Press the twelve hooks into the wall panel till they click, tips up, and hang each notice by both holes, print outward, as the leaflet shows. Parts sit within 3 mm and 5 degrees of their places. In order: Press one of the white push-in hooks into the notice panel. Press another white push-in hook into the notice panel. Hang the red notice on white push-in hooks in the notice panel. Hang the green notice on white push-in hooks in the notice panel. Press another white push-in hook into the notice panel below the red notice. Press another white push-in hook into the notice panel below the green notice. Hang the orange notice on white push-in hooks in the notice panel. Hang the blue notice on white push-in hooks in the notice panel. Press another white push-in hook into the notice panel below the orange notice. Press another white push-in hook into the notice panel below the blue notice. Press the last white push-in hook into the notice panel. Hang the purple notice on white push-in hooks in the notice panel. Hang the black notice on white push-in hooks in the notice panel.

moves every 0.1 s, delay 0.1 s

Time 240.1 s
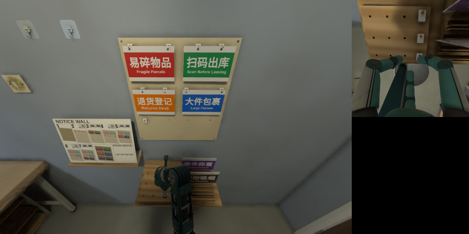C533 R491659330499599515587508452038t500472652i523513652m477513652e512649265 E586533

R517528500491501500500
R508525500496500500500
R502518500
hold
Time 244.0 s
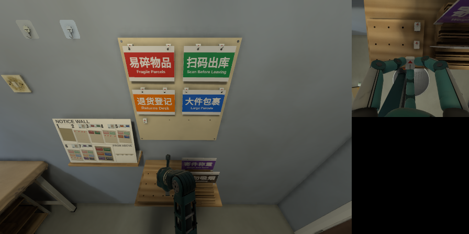C533 R493654332498594533588518455021t500481651i516509651m484509651e513651259 E586533

R501481513515500500500i476484482m525485483
R501480514515499500500i476484483m525484484
R501480514515499501500i476484483m525484483
R501480514515500501500i476484483m525484483
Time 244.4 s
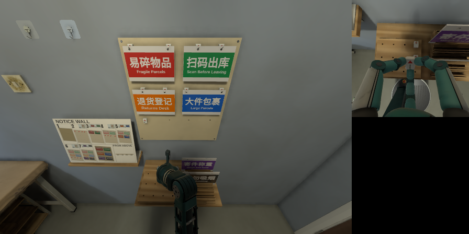C533 R493644339496583556588529462021t500481651i516509651m484509651e514651257 E586533

R501479514515500500500i476484483m525484484
R501479513515500500500i476484483m525484484
R502479513515500500500i476483483m525484484
R502479514515500500500i476483483m525484483
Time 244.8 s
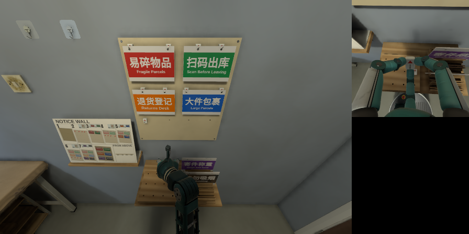C533 R493634346496568573588538470021t500481651i516509651m484509651e514652256 E586533

R501478514515500500500i476483483m525484483
R501478513515500500500i476483483m525484483
R501478513514500500500i476483483m525484483
R500478513514500501500i476483482m525484483
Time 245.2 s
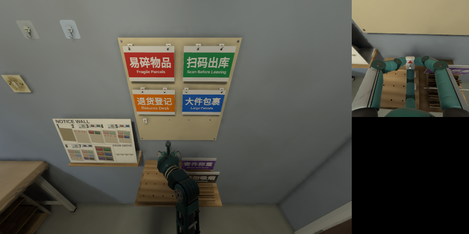C533 R494624352495550586588544479021t500481652i516509651m484509651e514652255 E586533

R500477513515501501500i476483482m525484483
R500477512515501500500t500523487i475482481m526483482
R500476512515501500500t500522488i477483483m525484483
R500476513514501500500i477482483m524484483
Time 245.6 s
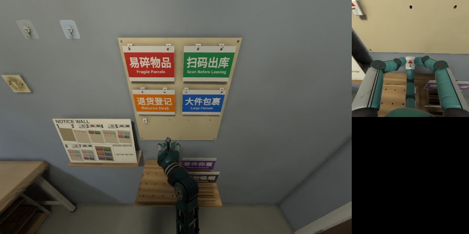C533 R494613358496530595587548488021t500481651i516509651m484509651e514652255 E586533

R499476514514501500500i477482482m524484483
R498477515514501500500i477482482m524484483
R498477515514502500500i477482483m524484484
R499479516512502500500i477482483m524484484
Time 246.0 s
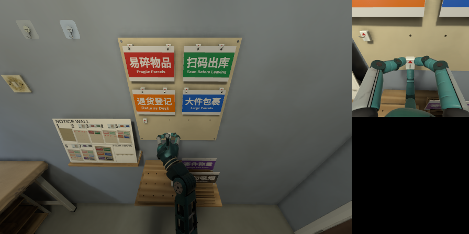C533 R493602364498510599587550497021t500481651i516509651m484509651e514651259 E586533

R499484516509502500500i477482483m524484484
R500491515505501500500i477482483m524484484
R500497512i477482483m524484484
R500499506i477482483m524484484
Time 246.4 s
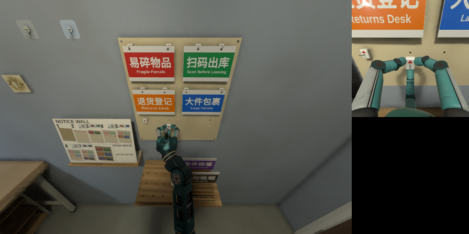C533 R493595371500496600587550502021t500481651i516509651m484509651e513649264 E586533

R500500502i477481483m524483484
Ri477481483m524483484
Ri477481483m524483484
Ri477481483m524483484
R501499506500499500500i477481483m524483484
